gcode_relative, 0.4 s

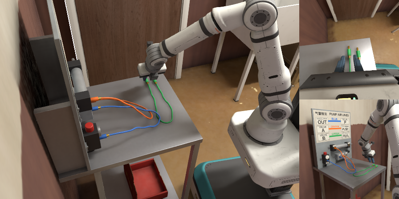R 507 -286 54, 4 -49 -87, -99 -11 1, 26. Camera 696 663 840, -15 -71 -69, -98 19 1

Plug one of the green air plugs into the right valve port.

G91 G1 X1.7 Y-16.2 Z-30.4 A0.4 B-0.2 C-0.2 S25.6
